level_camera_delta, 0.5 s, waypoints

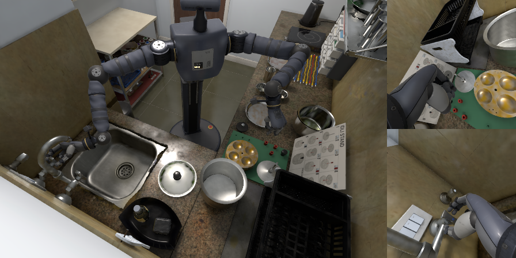R -609 780 382, -41 0 -91, -91 0 41, 35, tips 15 22 124, 24 72 125, 6 72 125, -10 41 66, -21 39 60. L 382 784 546, 0 100 -1, -34 1 94, 0, tips 21 -44 80, 17 -47 124, 6 -44 75, -10 -40 66, -22 -39 60. Base. Camera 1028, 1 81 59, 100 -1 0

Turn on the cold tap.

R500500499500500500485t500507500i500492500m500490500r500500500l501500501 L500500500t500500500i500499501m500500499r500500500l500500500 B500500500
